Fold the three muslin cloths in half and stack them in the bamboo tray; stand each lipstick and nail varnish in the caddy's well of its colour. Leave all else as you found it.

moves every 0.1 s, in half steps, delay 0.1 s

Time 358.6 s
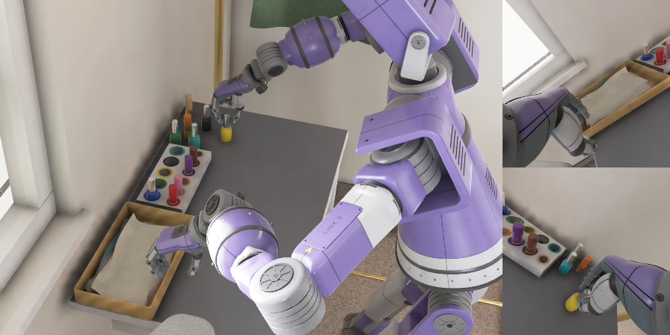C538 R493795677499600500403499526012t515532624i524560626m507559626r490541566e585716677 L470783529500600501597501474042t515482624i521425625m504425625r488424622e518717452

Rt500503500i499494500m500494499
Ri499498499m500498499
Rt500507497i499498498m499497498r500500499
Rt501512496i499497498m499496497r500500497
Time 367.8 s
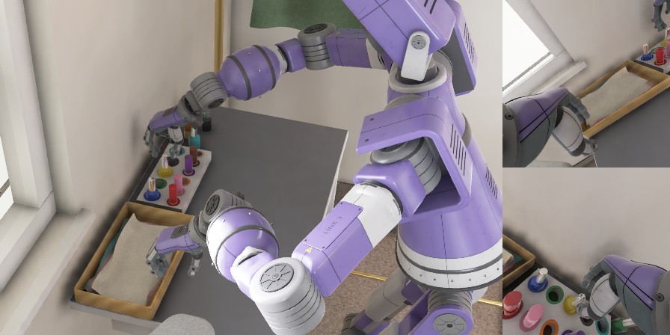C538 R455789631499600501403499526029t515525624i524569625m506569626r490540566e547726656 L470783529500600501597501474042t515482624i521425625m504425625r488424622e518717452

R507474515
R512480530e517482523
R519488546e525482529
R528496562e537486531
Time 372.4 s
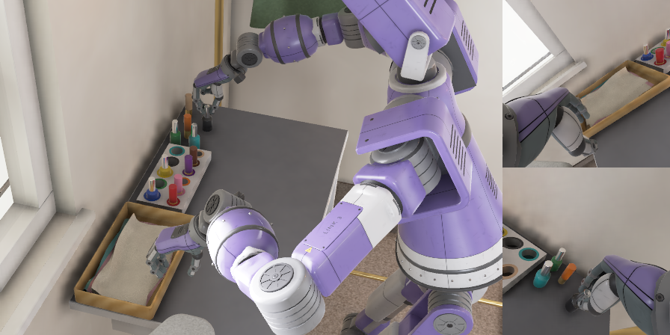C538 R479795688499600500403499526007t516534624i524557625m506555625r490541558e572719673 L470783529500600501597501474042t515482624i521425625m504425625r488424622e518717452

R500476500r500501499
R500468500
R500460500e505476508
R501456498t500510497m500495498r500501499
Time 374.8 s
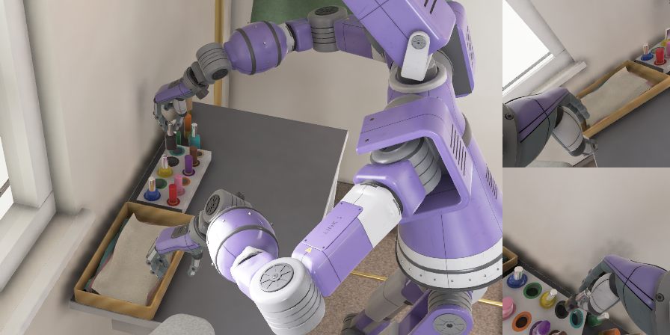C538 R458778644500600500403500525007t516534624i524557625m507555625r490543556e552719663 L470783529500600501597501474042t515482624i521425625m504425625r488424622e518717452

R500532500
R500526500
R500518500t499510497
R500510500
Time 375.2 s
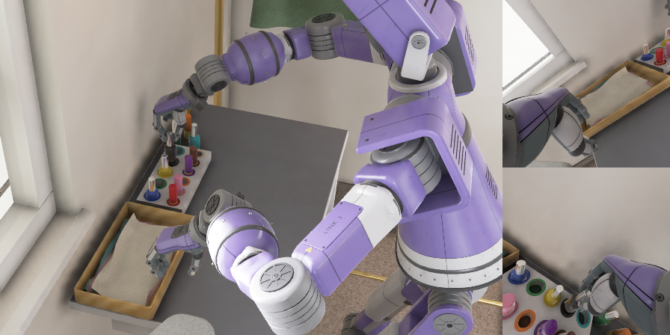C538 R458786643500600500403500526007t516534624i524557625m507555625r490543556e551722662 L470783529500600501597501474042t515482624i521425625m504425625r488424622e518717452

hold
hold
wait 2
R499502502
hold
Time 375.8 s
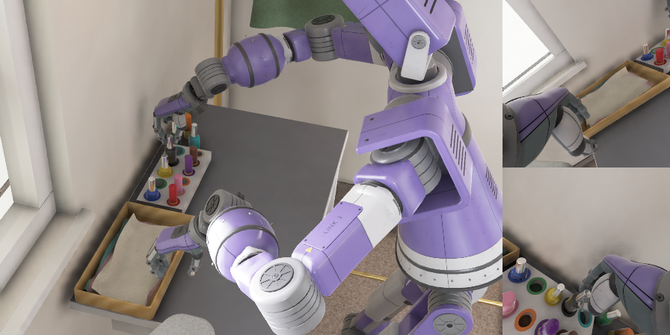C538 R458787643500600500403500526007t515534624i524557625m507555625r490543556e551723661 L470783529500600501597501474042t515482624i521425625m504425625r488424622e518717452

R500504500
R500504500
R500504500e497494501
R500504500
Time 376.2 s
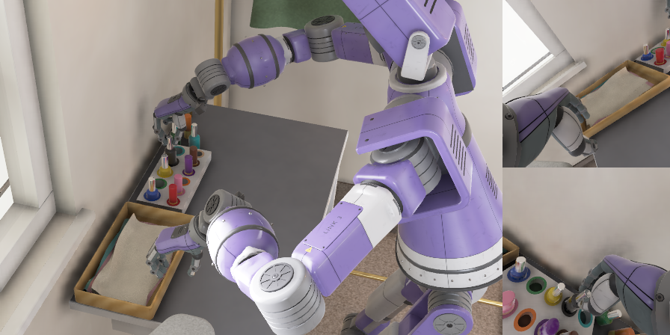C538 R458788643500600500403500526007t515534624i524557625m507555625r490543556e551723661 L470783529500600501597501474042t515482624i521425625m504425625r488424622e518717452

R500504500
R502508501
R503508499502500501500
R503510499501500503500
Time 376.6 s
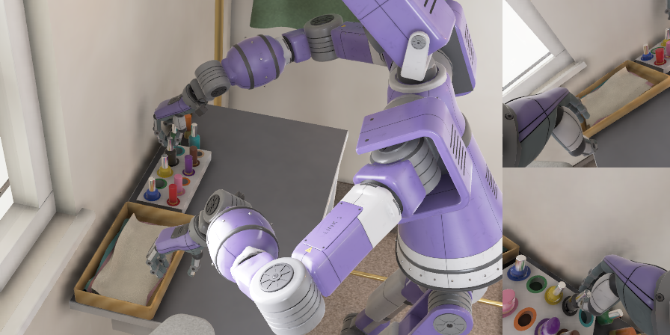C538 R458789643500600500403500526007t515534624i524557625m507555625r490543556e551723661 L470783529500600501597501474042t515482624i521425625m504425625r488424622e518717452

R501510496501500503500
R503510499503500503500
R501510498
R502510501501500503500
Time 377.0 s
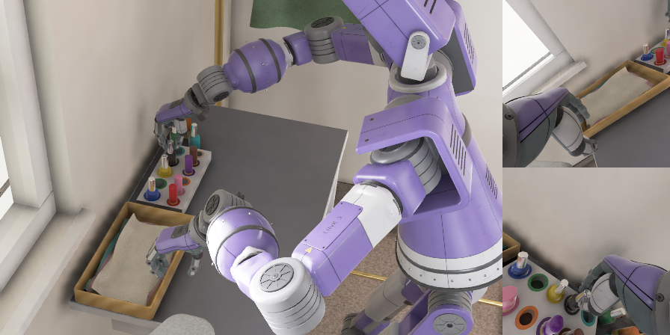C538 R458792643498600502403498526007t515534624i524557625m507555625r490543556e551724661 L470783529500600501597501474042t515482624i521425625m504425625r488424622e518717452

R500510500
R500508500
R500506500
hold
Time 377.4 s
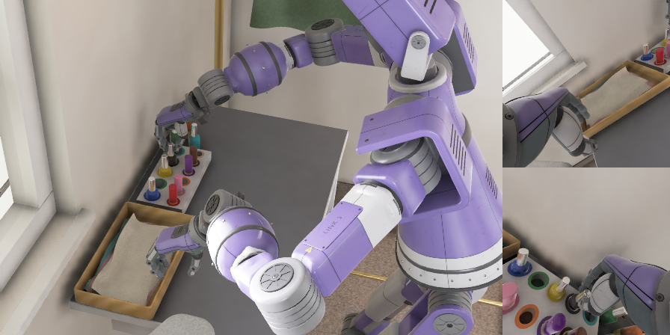C538 R458793643497600502403497526007t515534624i524557625m507555625r490543556e552725661 L470783529500600501597501474042t515482624i521425625m504425625r488424622e518717452

R500502500
R500502500
hold
hold
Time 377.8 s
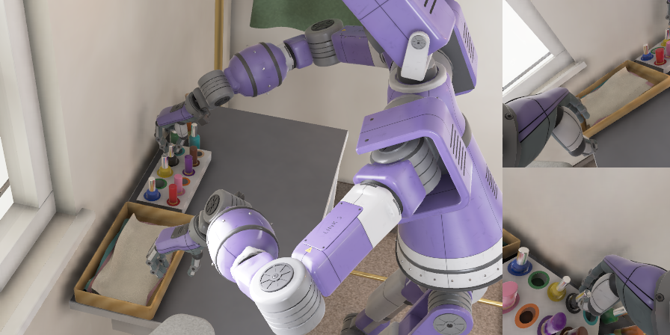C538 R458794643497600502403497526007t515534624i524557625m507555625r490543556e552725661 L470783529500600501597501474042t515482624i521425625m504425625r488424622e518717452

hold
Rt500505499i500497499m500497499
Rt499500500i500499500m500499500
Rt500499500i500501500m500501500
Rt500499500i499502500m500502500
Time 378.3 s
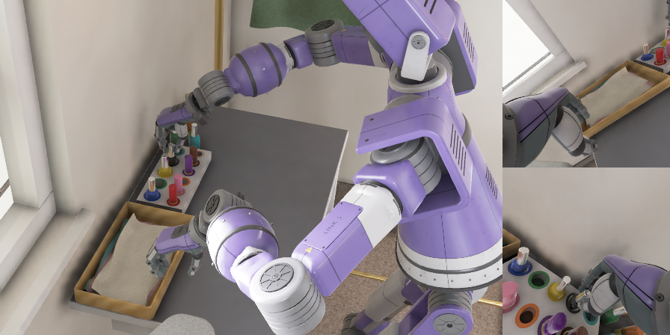C538 R458794643497600502403497526009t515533624i524558626m507556626r490543556e552725661 L470783529500600501597501474042t515482624i521425625m504425625r488424622e518717452

R500502500t500498500i500503500m500503500
Rt500497500i500503500m500503500
Rt500492500i500508500m500512500r500498504
Rt500495500m500510500r500499505
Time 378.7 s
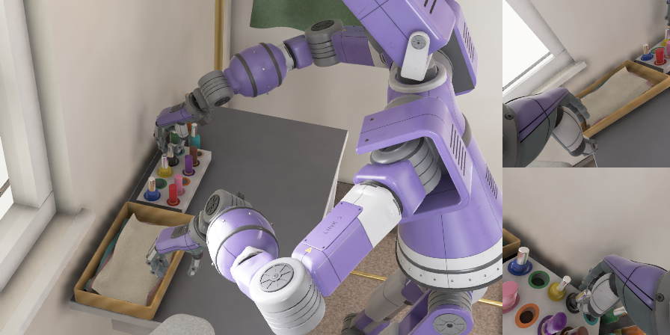C538 R458794643497600502403497526015t515530624i524561626m507559626r490543556e552726660 L470783529500600501597501474042t515482624i521425625m504425625r488424622e518717452

Rr500499505
Rr500499506
hold
Rr500499504
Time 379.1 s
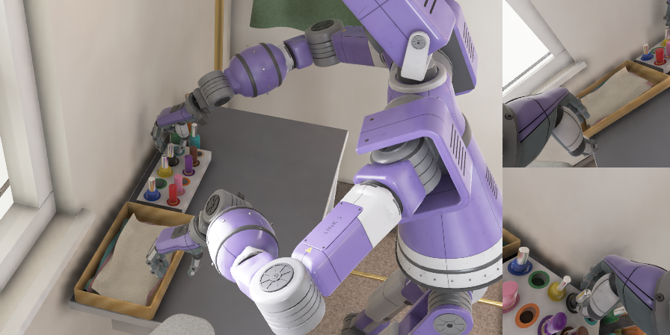C538 R458794643497600502403497526027t515526624i524568626m507568626r490541563e552726660 L470783529500600501597501474042t515482624i521425625m504425625r488424622e518717452

hold
hold
R500494500
R500488500
R500480500
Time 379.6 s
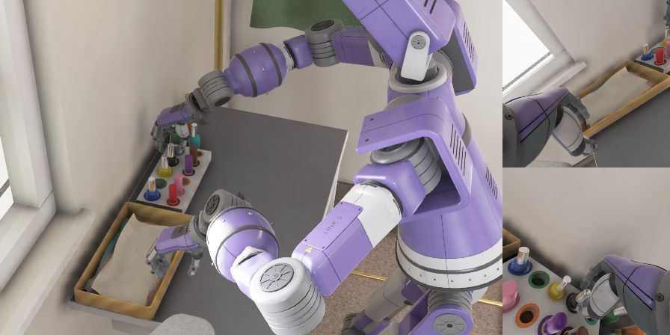C538 R458794643497600502403497526027t515526624i524568626m507568626r490540566e552725661 L470783529500600501597501474042t515482624i521425625m504425625r488424622e518717452

R500476500
R499470502
R501468503
R503470508
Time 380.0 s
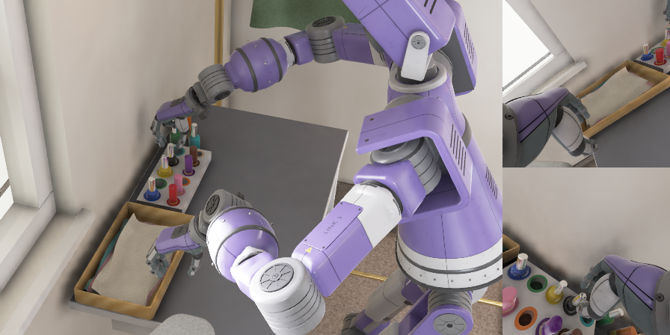C538 R458790642497600502403496526027t515526624i524568626m507568626r490540566e552723662 L470783529500600501597501474042t515482624i521425625m504425625r488424622e518717452

R510476514
R518486531499500497500
R526492544
R533498555499500497500
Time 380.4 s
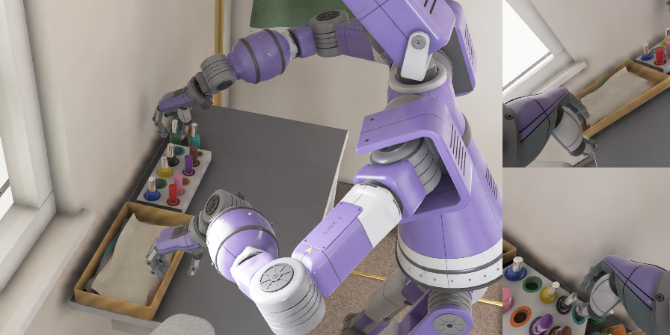C538 R460784646498600502403497526027t515526624i524568626m507568626r490540566e555721665 L470783529500600501597501474042t515482624i521425625m504425625r488424622e518717452

R535500560499500497500e537482527
R536500563e538480525
R533500560499500497500
R528506549
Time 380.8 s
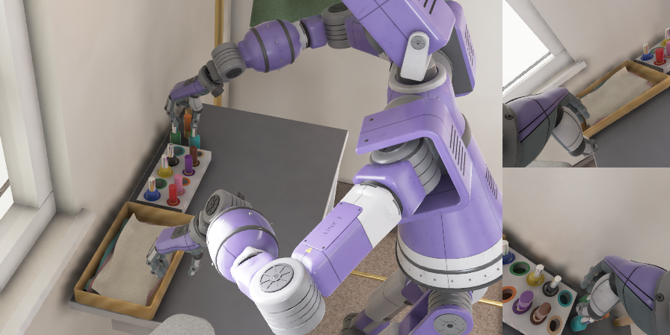C538 R466784656499600501403499526027t515526624i524568626m507568626r490540566e562718670 L471783529500600501597501474042t515482624i521425625m504425625r488424622e518717452

R523516536498500499500
R513522522498500499500
R507526511
R501530503
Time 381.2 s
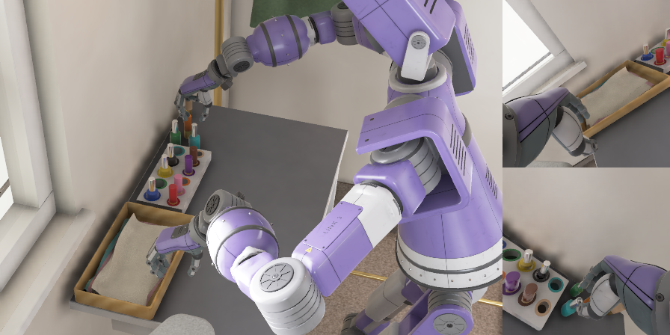C538 R472786666500600500403500526027t515526624i524568626m507568626r490540566e567717672 L470783529500600501597501474042t515482624i521425625m504425625r488424622e518717452

R500532500
R500530500
R500524500
R500518500
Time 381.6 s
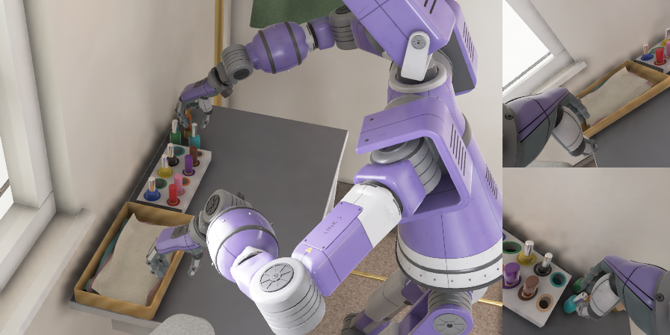C538 R472793666500600500403500526027t515526624i524568626m507568626r490540566e566720671 L470783529500600501597501474042t515482624i521425625m504425625r488424622e518717452

R500512500
hold
hold
hold
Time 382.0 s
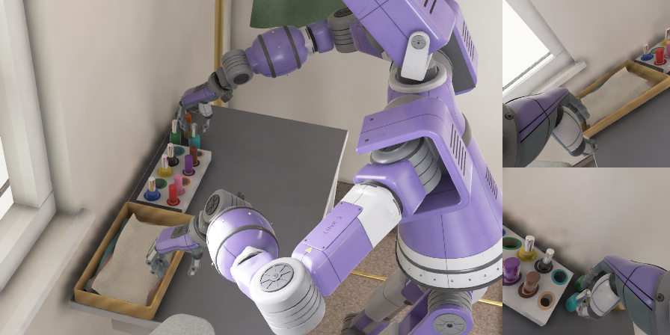C538 R472795666500600500403500526027t515526624i524568626m507568626r490540566e566721670 L470783529500600501597501474042t515482624i521425625m504425625r488424622e518717452

Rt500505500i500494500m500494500
R500500500
Rt500505500i500494500m500494500
Rt500504500i500494500m500494499
Rt500504500i500494500m500494500
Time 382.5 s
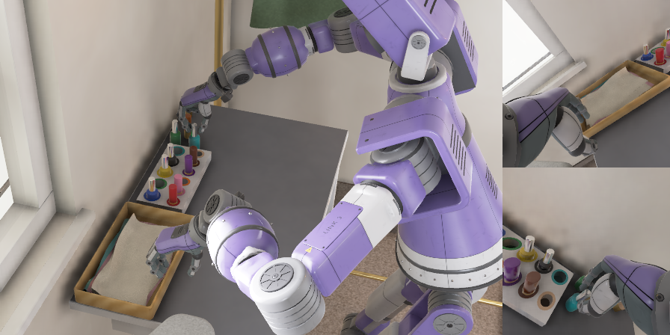C538 R472795666500600500403500526017t515530624i524562626m507563626r490540566e566721670 L470783529500600501597501474042t515482624i521425625m504425625r488424622e518717452

Rt500504500i500494500m500494500
Rt500501500i500495500m500494500
Rt500504499i500497499m499498499
Rt501509497i499496498m499498498r500500498
